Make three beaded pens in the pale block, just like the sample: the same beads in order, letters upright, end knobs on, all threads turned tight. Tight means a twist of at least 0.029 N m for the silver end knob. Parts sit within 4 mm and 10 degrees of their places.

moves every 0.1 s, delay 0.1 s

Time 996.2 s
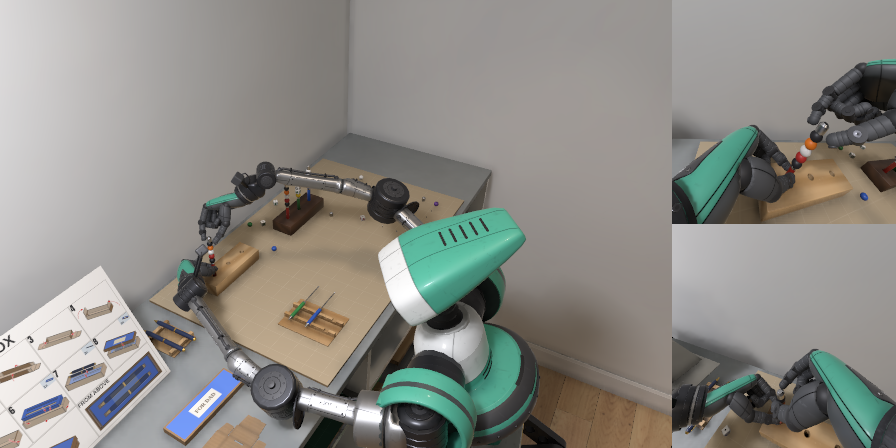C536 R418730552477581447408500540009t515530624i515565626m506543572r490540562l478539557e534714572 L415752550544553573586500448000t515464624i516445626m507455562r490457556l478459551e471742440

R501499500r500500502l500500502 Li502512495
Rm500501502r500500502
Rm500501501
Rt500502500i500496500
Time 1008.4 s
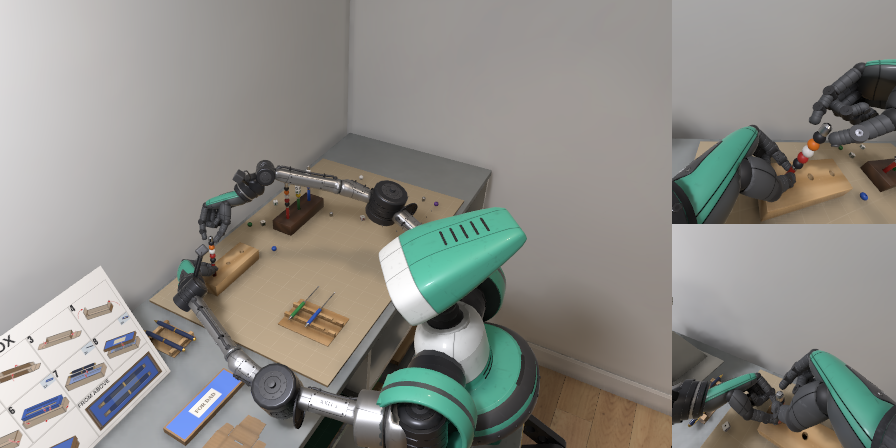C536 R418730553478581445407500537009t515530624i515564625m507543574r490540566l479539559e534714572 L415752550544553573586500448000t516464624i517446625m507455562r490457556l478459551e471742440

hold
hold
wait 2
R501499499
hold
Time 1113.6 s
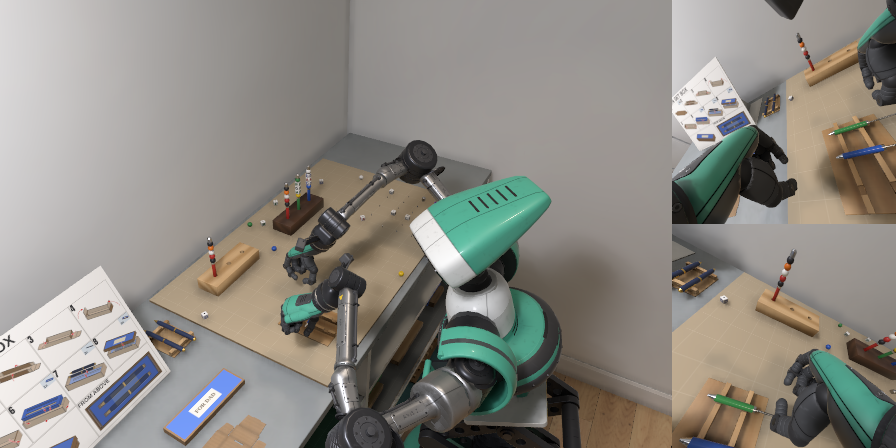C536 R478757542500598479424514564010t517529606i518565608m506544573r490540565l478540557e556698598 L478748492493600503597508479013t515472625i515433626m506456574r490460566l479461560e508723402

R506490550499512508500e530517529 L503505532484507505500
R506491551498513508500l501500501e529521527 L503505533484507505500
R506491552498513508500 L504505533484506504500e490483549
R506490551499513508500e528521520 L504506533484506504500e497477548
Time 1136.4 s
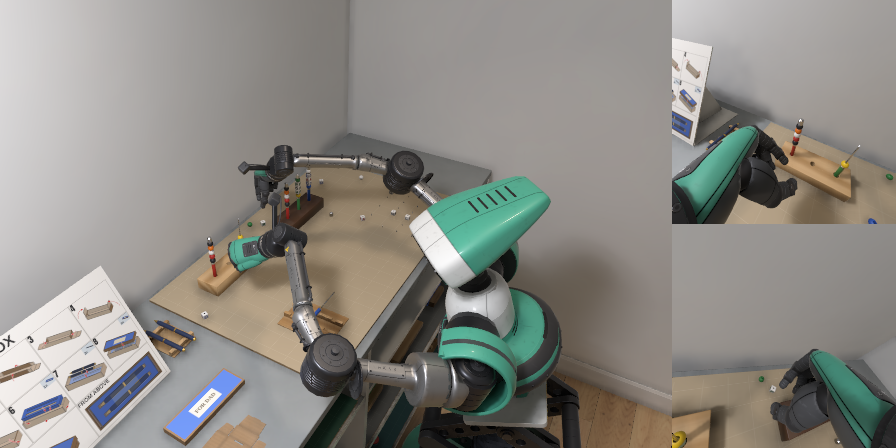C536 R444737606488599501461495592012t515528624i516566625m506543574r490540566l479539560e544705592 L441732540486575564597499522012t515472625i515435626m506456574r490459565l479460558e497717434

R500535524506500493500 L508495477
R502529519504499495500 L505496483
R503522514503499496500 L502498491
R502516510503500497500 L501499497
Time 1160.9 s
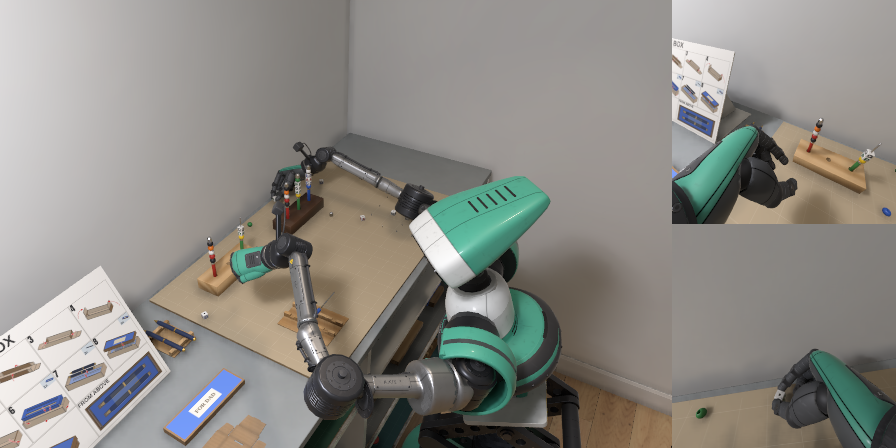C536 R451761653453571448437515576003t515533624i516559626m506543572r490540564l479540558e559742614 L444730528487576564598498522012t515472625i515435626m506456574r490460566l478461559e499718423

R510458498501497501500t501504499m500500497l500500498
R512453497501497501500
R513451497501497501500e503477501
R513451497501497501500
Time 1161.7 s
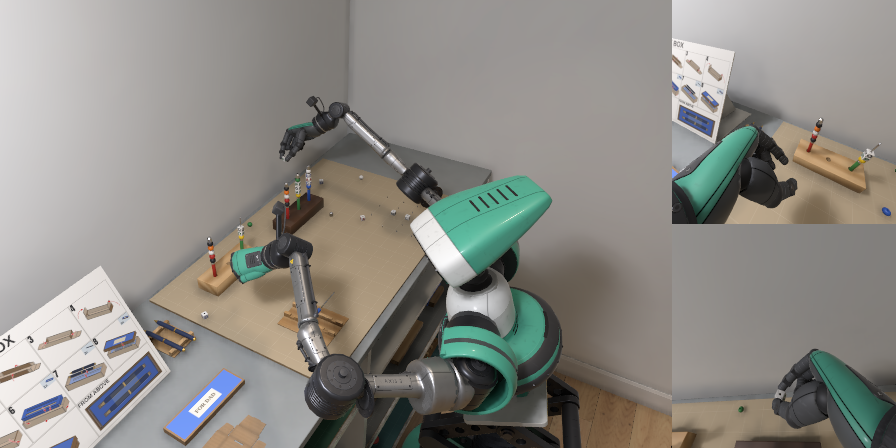C536 R461721650456571445430511571003t515534624i516559626m506543569r490540562l479539555e560724613 L445730528487576564598498522012t515472625i515435626m506456574r490460566l478461559e499717423

R506459476501496501500
R501468464501496501500
R496481456501496501500
R492492452501496501500t501504499i501495499m500500499r500501499l500501499e510510508
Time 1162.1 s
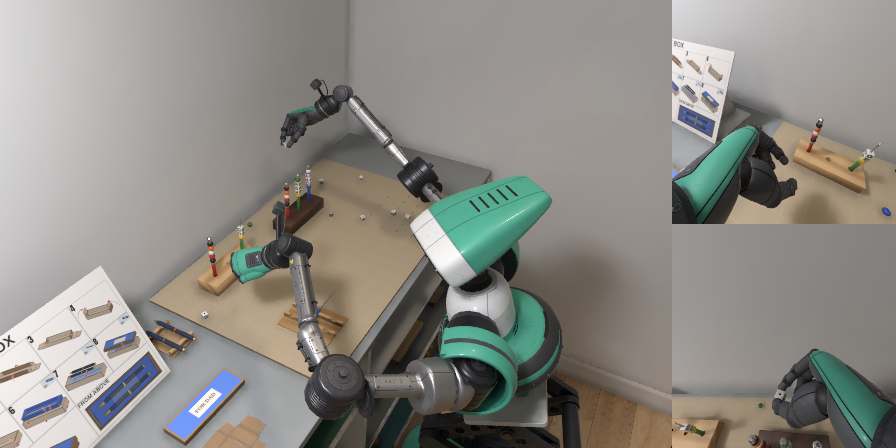C536 R462705638458571444426508567003t515534624i516559626m506543569r490540562l479539555e559718611 L445730528487576564598498522012t515472625i515435626m506456574r490460566l478461559e499717423

R490498451501496501500t501505498i501494498m500501498r500501498e507510506
R490499450500496501500t501506498i501493498m500500497l500501498
R490500449500496501500t501507498i501492497r500501498
R490499449501496502500t501508498m500500497r500501497l500501498
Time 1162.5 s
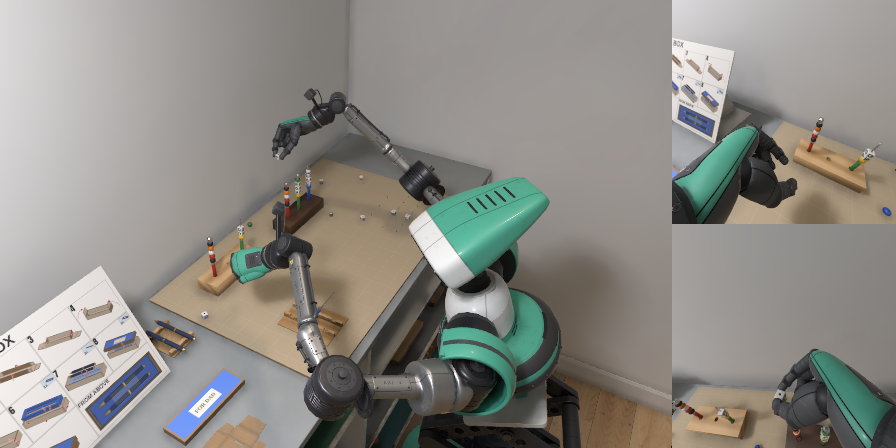C536 R458704616460572443422506563003t516534624i516559626m506544567r490541560l478541554e562722614 L444730528487576564598498522012t515472625i515435626m506456574r490460566l478461559e499718424

R490500450501497502500l500501498
R489501450500497501500t501507498i501494498m500501498
R485507453501496501500t501504499i500496499
R480513458501495501500i500497499m500500501r500500501l501499501e487502492
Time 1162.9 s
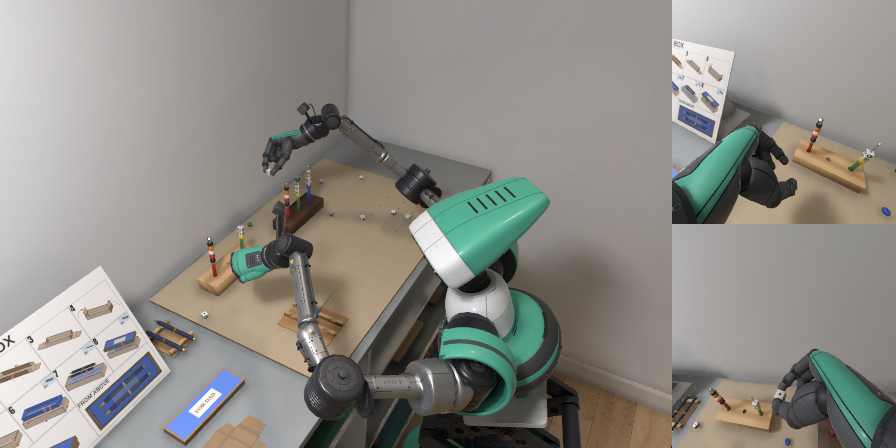C536 R453705594461572442419504559003t516534624i516559625m506545564r490542557l478542552e559725613 L445730528487576564598498522012t515472625i515435626m506456574r490460566l478461559e499718424

R475522470501495501500m500499502r500500502l501499502
R473529482501496502500m500499503
R475532493500497501500 L500500500
R479528500500498501500t500505499i501494499
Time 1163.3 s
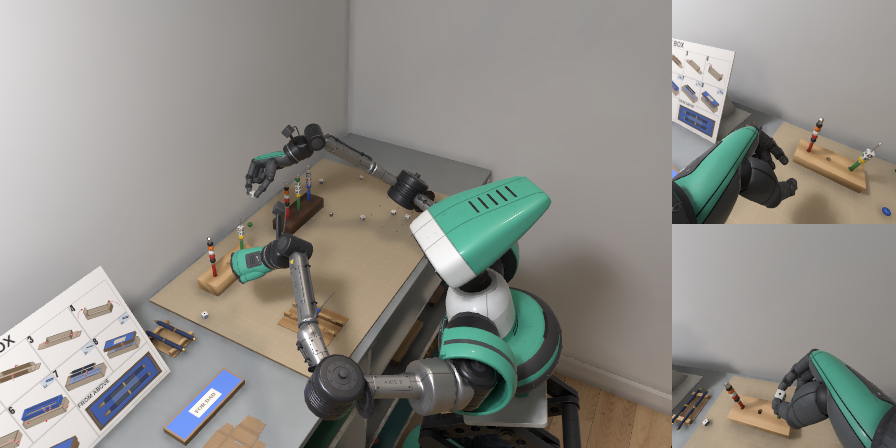C536 R443715583464572441416501554003t516534624i516560625m506544567r490542559l479541554e553727609 L445730528487576564598498522012t515472625i515435626m506456574r490460566l478461559e499718423

R485521503501498501500t500504499i501495499
R490514503t500503500
R495507501t500503499r500499501l500500501
R498502500
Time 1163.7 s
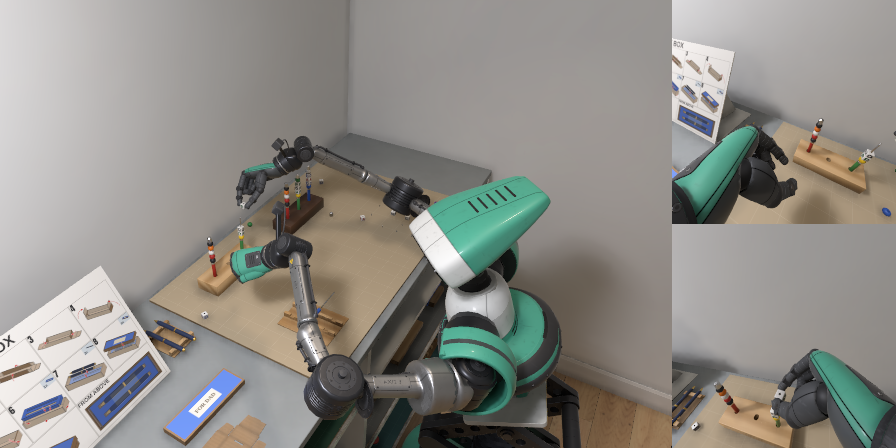C536 R436724584465572441414500551003t516533624i516559626m506544567r490542559l479541554e549731607 L445730528487576564598498522012t515472625i515435626m506456574r490460566l478461559e499718423

hold
hold
hold
R498501496500497501500
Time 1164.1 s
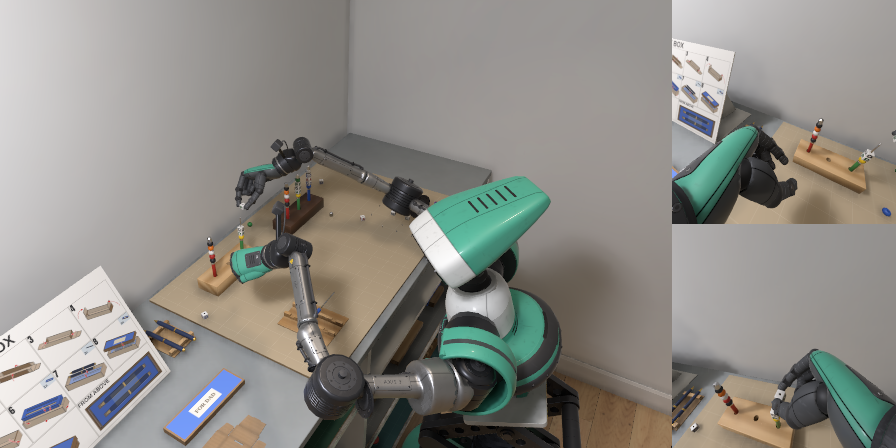C536 R436724584464572441414500552003t516533624i516559626m506544567r490541560l479541555e549732607 L445730528487576564598498522012t515472625i515435626m506456574r490460566l478461559e499718423

R496504492500493501500
R495506491500492500500
R495505491500493500500
R497506494500495500500
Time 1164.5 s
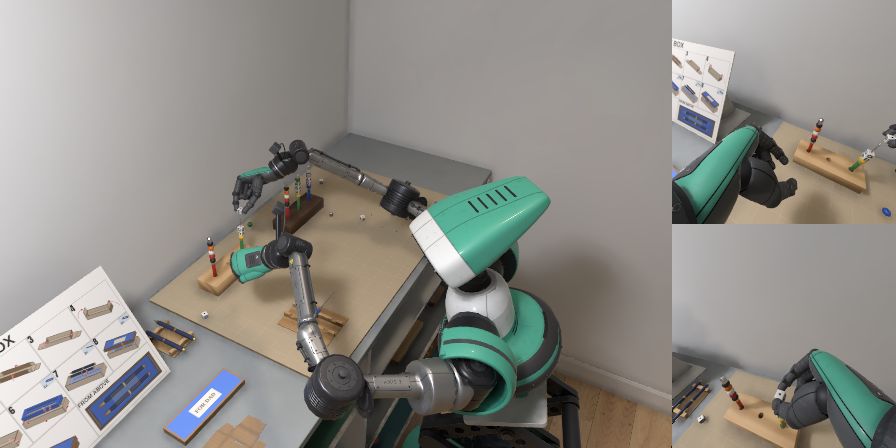C536 R434726581470572438410500543003t516533624i516559626m506544567r490541560l479541555e547732605 L444730528487576564598498522012t515472625i515435626m506456574r490460566l478461559e499718423

R499509497
R500512499
R500514500
R499515499
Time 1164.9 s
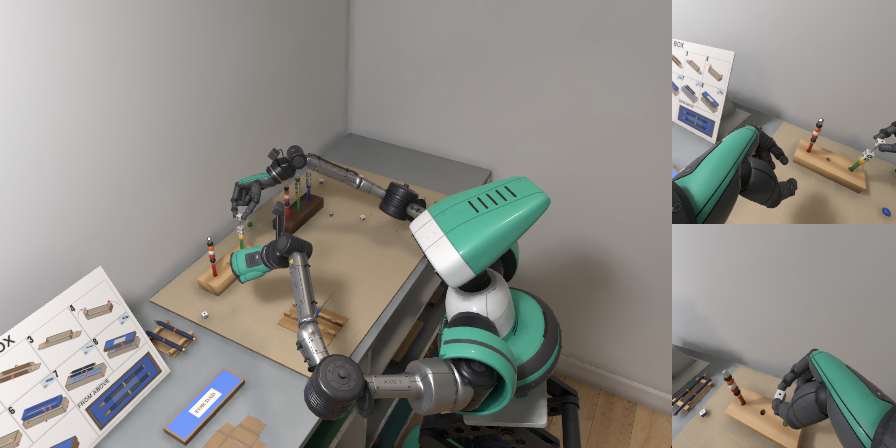C536 R434731579472572437409500541003t516533624i516559626m506544567r490541560l479541555e546734604 L445730528487576564598498522012t515472625i515435626m506456574r490460566l478461559e499718423

R499515498e504505503
R500509499
hold
hold
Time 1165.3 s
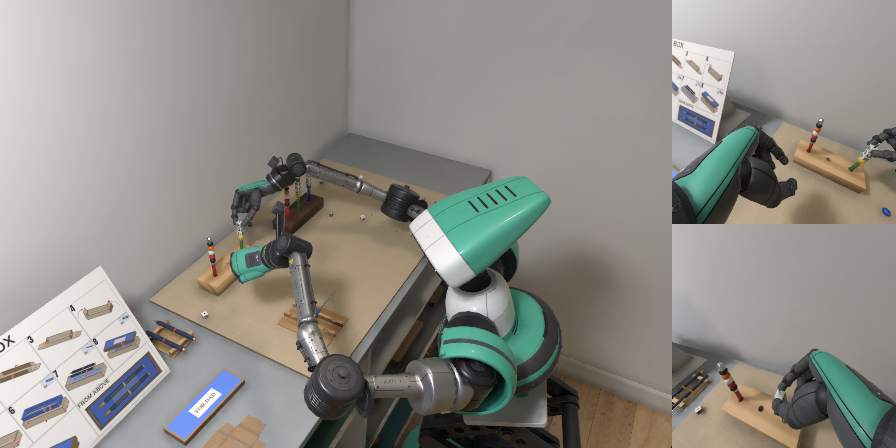C536 R433736579472572437409500541003t516533624i516559626m506544567r490541560l479541555e548737606 L445730528487576564598498522012t515472625i515435626m506456574r490460566l478461559e499718423

hold
Rt501503499i500497499m500500501 L497507493498497499500
Rt500501500i500499500m500500501 L495515487496494499500
Rt500499500i500501500m500500499 L493521483494492499500
R501498500t500498500i500501500m500500499 L492523481493491499500
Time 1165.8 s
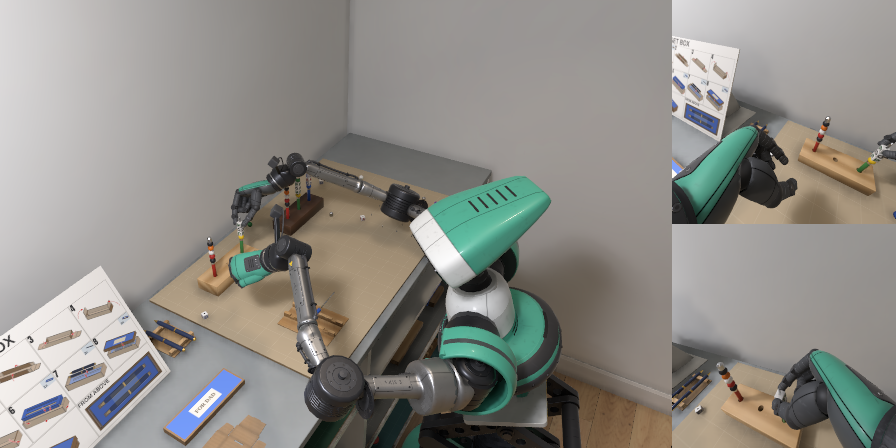C536 R433736579472572437409500541003t516533624i516560626m506544568r490541560l479541555e548737606 L443733525485578561597498526012t515472625i515435626m506456574r490460566l478461559e499718423

R503493505t500498500i500502500 L493521482493491499500
R506487511t500497500i500503500 L494518485494492498500e501499498
R511484515501500500500t500497500i499505500m500500501r500500501l500500501 L495514488496494499500
R516484513502501499500m500500502r500500502l500500502 L497510491497496499500
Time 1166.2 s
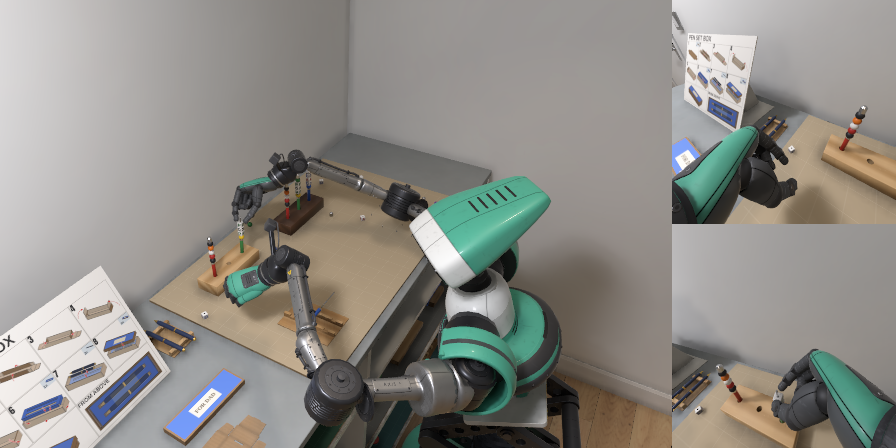C536 R435733581472572437409500541007t515531624i516561626m506544567r490541560l479541555e548736606 L440743517479583551592499538012t515472625i515435626m506456574r490460566l478461559e499719422

R522491492504502498500m500501504r500499504 L499506495
R526497470506503497500m500501504l500500502 L500502499499499500500
R527502459508503496500r500499503
R527502457508503495500m500500502r500500502l500500502
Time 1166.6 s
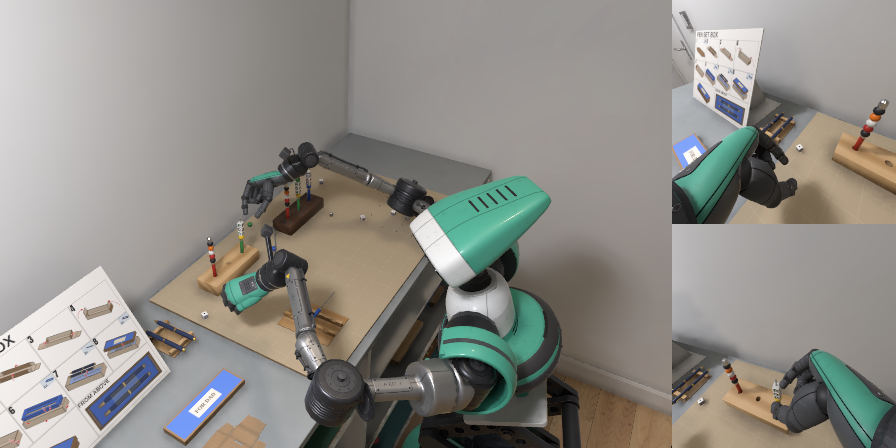C536 R443729578472576442410499543011t515529624i515566626m506544570r490540564l478541557e553734610 L439746515478585548591500542012t515472625i515435626m506456574r490460566l478461559e499720422

R527503457507503495500m500500502
R526502460507503496500l501498502e499490499 L500499500
R522502465507502496500e497489497
R519501471505502496500m500499501l500499501
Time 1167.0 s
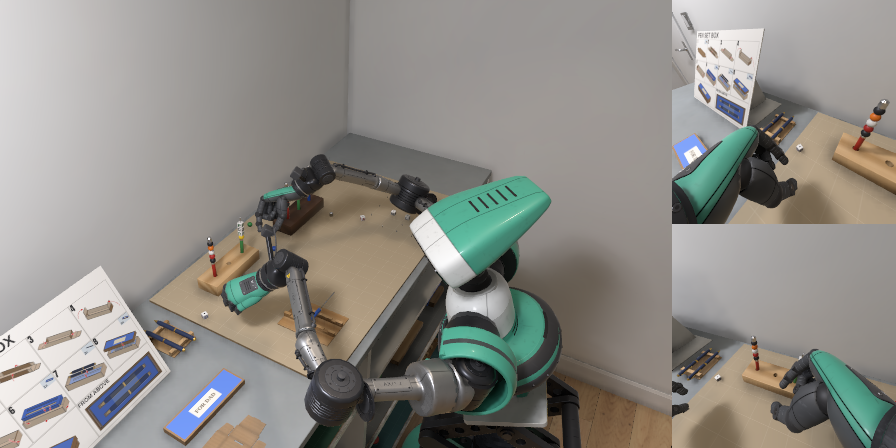C536 R455731561474584453412500548011t515529624i515566626m506544573r490540566l478540559e555732611 L439746515478585548591500542012t515472625i515435626m506456574r490460566l478461559e499720422

R514501477504501497500
R510502483503501498500
R505500491
R502499497l501500500
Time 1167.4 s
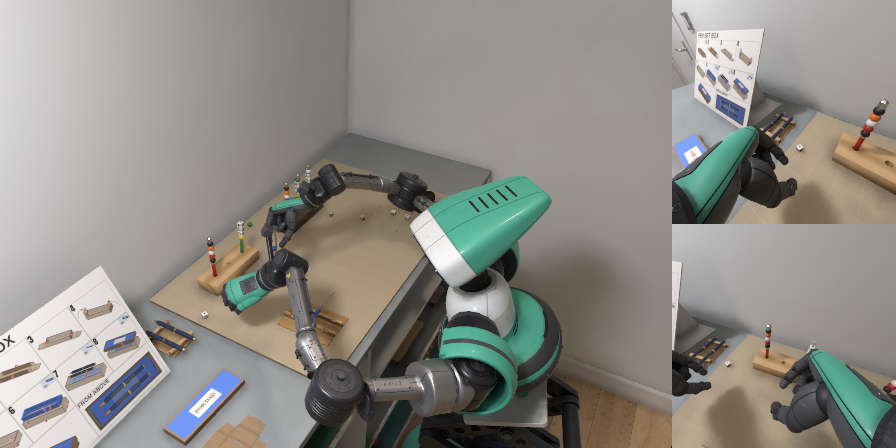C536 R461732551476588459413500550011t515529624i515566626m506543574r490540566l478539560e552729609 L439746515478585548591500542012t515472625i515435626m506456574r490460566l478461559e499719422

hold
hold
B500500499
B500496492
B501490477
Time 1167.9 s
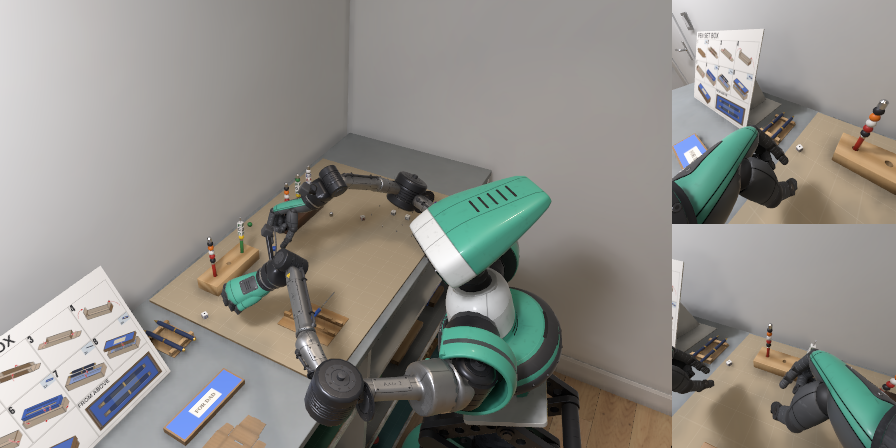C536 R462731550476588459414500551011t515529624i515566626m506543574r490540566l479539560e552729609 L439746515478585548591500542012t515472625i515435626m506456574r490460566l478461559e499719422

B501483462
B501477449
B501472439
B501470433
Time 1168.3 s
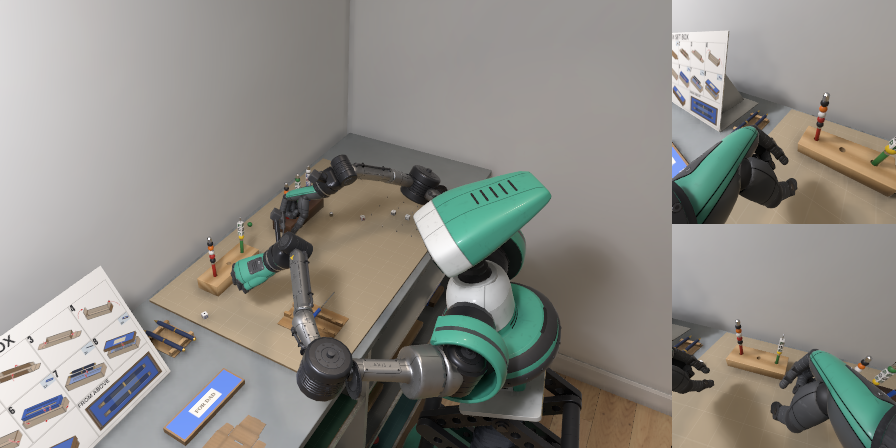C536 R471732571472588462420500560011t515529624i515566626m506543574r490540566l479539560e567729620 L443746539483585550595500532012t515472625i515435626m506456574r490460566l478461559e494720440

B501470432
B501471435
B501474441
B501478452
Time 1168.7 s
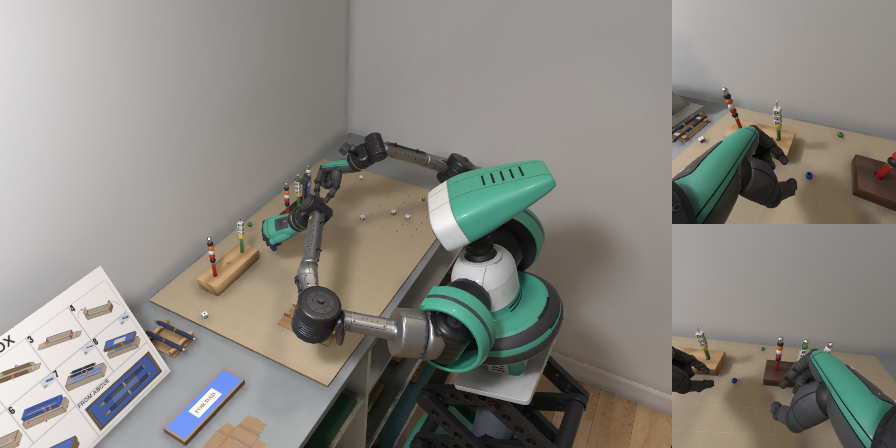C536 R493732609465588468433500574011t515529624i515566626m506543574r490540566l479539560e597729638 L460746583494585552599500512012t515472625i515435626m506456574r490460566l478461559e489719476

B501484466
B501492482
hold
hold
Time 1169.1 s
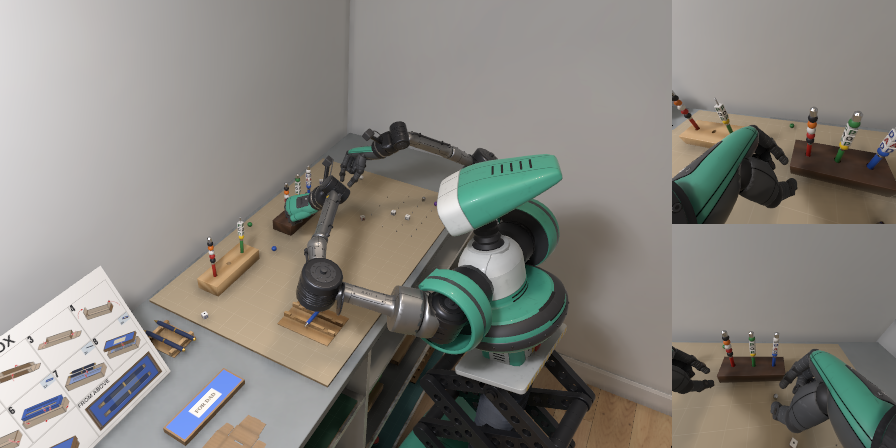C536 R509732628461588472441500581011t515529624i515566626m506543574r490540566l479539560e614729644 L473745605499585552600500502012t515472625i515435626m506456574r490460566l478461559e490719495

hold
hold
hold
hold
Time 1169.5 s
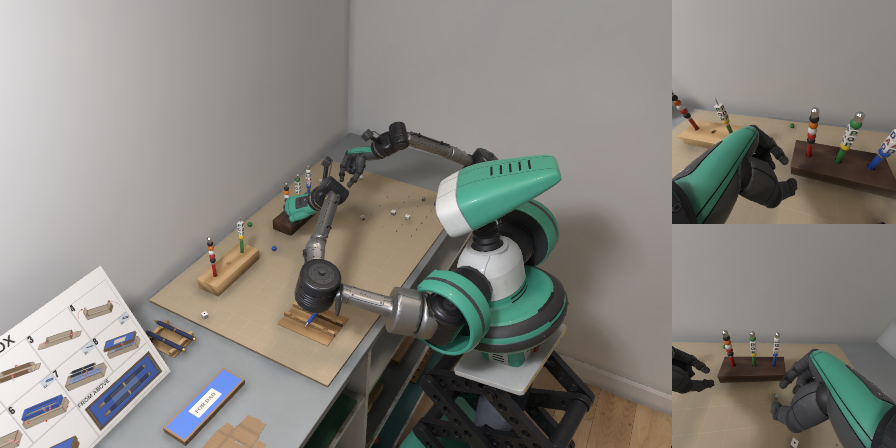C536 R508732627462588472442500581011t515529624i515566626m506543574r490540566l479539560e614729644 L472746605499585553600500502012t515472625i515435626m506456574r490460566l478461559e490719495

hold
R504490504 L487503502
R509479510 L474507506
R512472514 L463510509
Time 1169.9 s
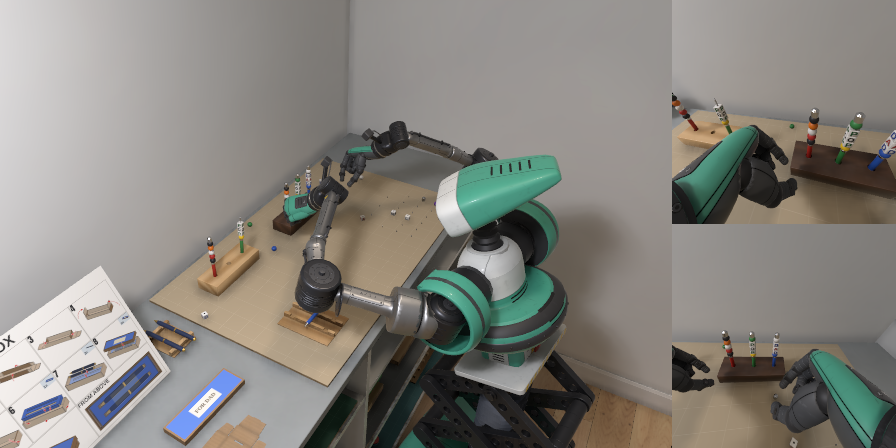C536 R509730628462588472442500581011t515529624i515566626m506543574r490540566l479539560e614728644 L470746605499585553600500502012t515472625i515435626m506456574r490460566l478461559e490720495

R513469516 L457511510
R513466516 L454512510e501506512
R513466516 L455512510e502505515
R512470514 L460510509501500501500
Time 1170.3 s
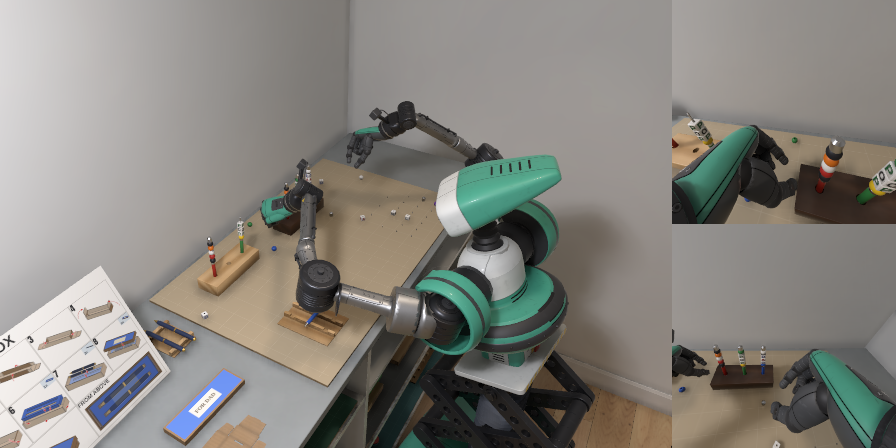C536 R514717634462588472442500581011t515529624i515566626m506543574r490540566l479539560e616724644 L452751609500585552600499501012t515472625i515435626m506456574r490460566l478461559e490723500

R510476512 L466509508
R508481509 L473506506
R506486506 L481503504
R503492503 L490502502
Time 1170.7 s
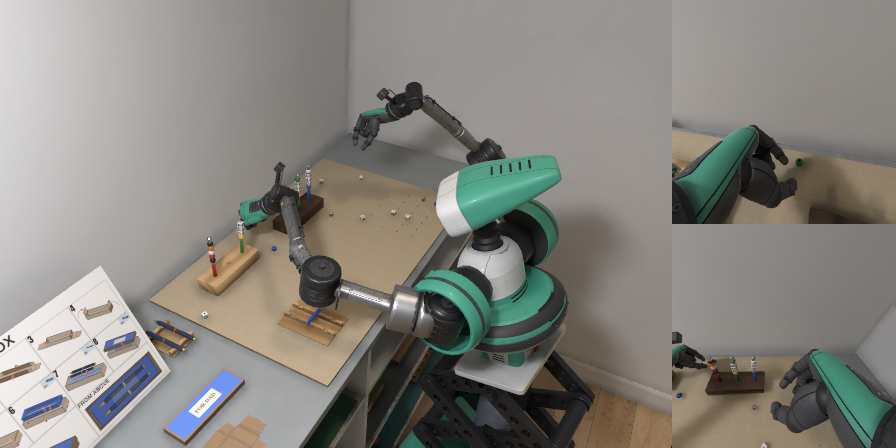C536 R518706640462588472441500581011t515529624i515566626m506543574r490540566l479539560e616719643 L437755613500585553600499501012t515472625i515435626m506456574r490460566l478461559e491726507

L497500501
hold
hold
hold
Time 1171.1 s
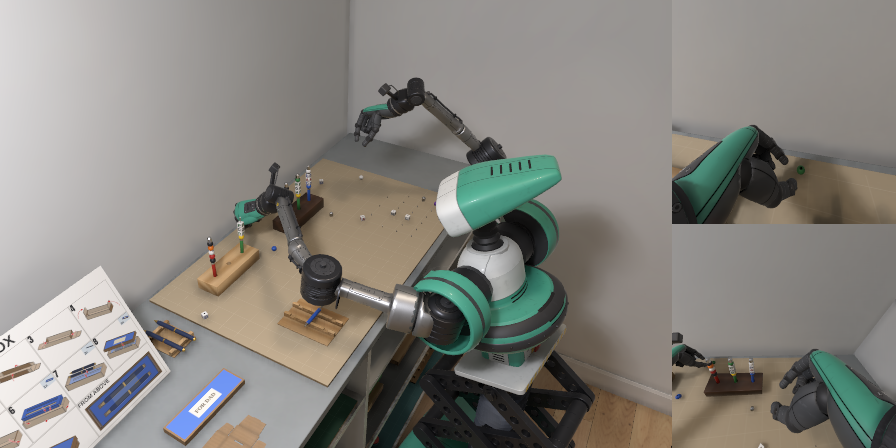C536 R519704641462588472441500581011t515529624i515566626m506543574r490540566l479539560e616718643 L435756613500585553600500501012t515472625i515435626m506456574r490460566l478461559e491727509

hold
hold
hold
R501500500 L501499501
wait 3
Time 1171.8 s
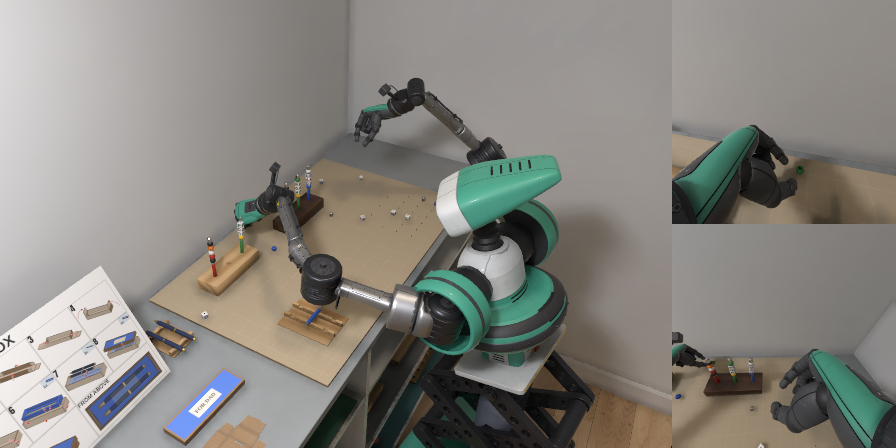C536 R519704641462588473442500581011t515529624i515566626m506543574r490540566l479539560e616719643 L435756614499585553600500501012t515472625i515435626m506456574r490460566l478461559e491727509

L496505507
L493512514
L494516515
L495517512
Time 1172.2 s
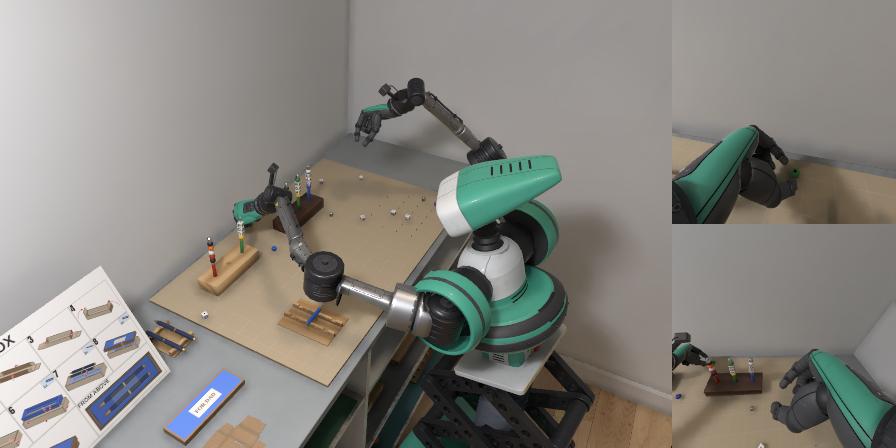C536 R519704641462588473442500581011t515529624i515566626m506543574r490540566l479539560e616719643 L433759618500585553600500501012t515472625i515435626m506456574r490460566l478461559e493728513

L497514507
L499511503
L500506500
hold
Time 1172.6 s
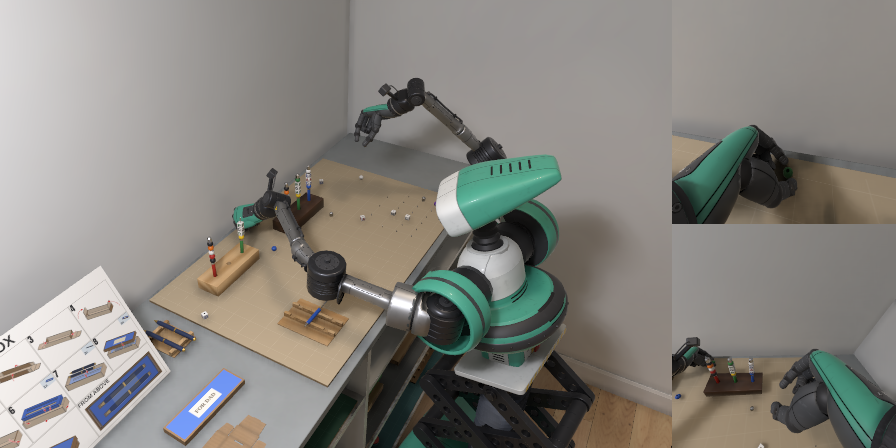C536 R519704641462588473442500581011t515529624i515566626m506543574r490540566l479539560e616719643 L432765620500585553600500501012t515472625i515435626m506456574r490460566l478461559e494732518

L501501500
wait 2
L500500500t500495500i501507500
hold
Lt500494500i501507500
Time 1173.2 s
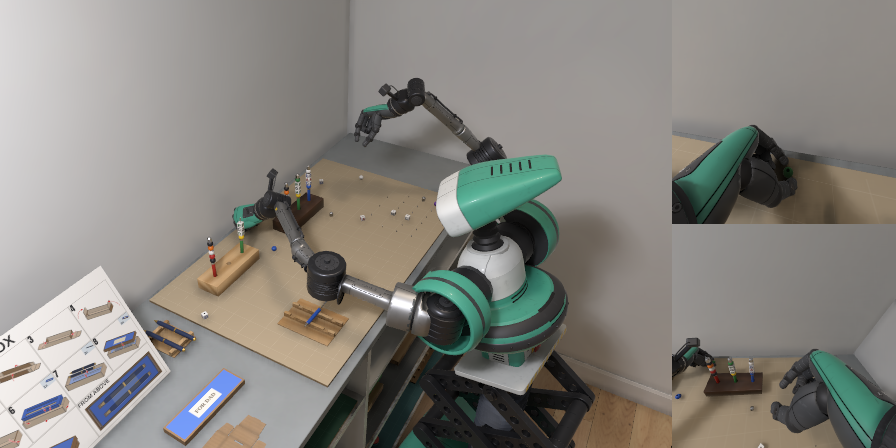C536 R519704641462588473442500581011t515529624i515566626m506543574r490540566l479539560e616719643 L432765620499585553600500501009t515470625i515436626m506456574r490460566l478461559e494732518

Lt500495500i501508500
Lt500498499i500503499
L500498500t500494498i501507497m500500498r500500499l501500499
L500491500t500493498i501507497m500500497r500500497l501500497
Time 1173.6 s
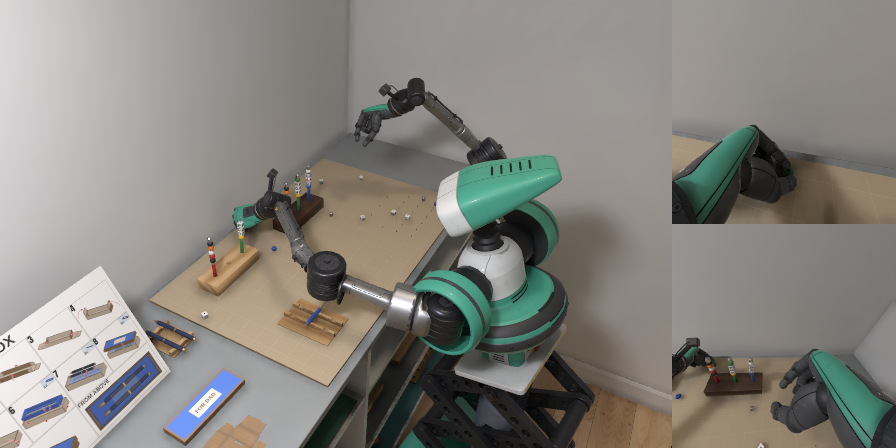C536 R519704641462588473442500581011t515529624i515566626m506543574r490540566l479539560e616719643 L432765620499585553600500501004t515468625i516441626m506456574r490460566l478461559e494732518

L500480498t500495498i500504498e500489499
Re502497500 L500471491m500500497r500500497e498484492
L500466482m500500497r500500497l500499498
L500460475m500500497r500499498
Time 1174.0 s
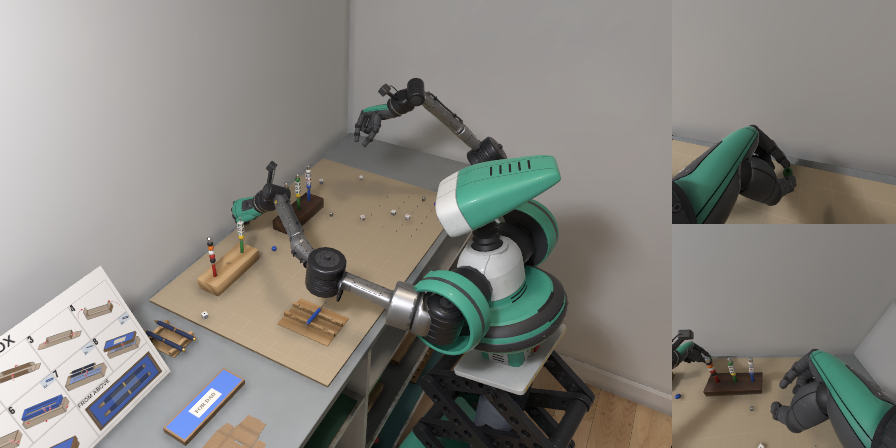C536 R519704641462588473442500581011t515529624i515566626m506543574r490540566l479539560e617718643 L432756618499585553600500501004t515468624i516442625m506456571r490460563l479461556e494728516

L500457471
L500456469
L500457467e497483474
L501460463t501494499i501505499m500500499r500499499e498483470
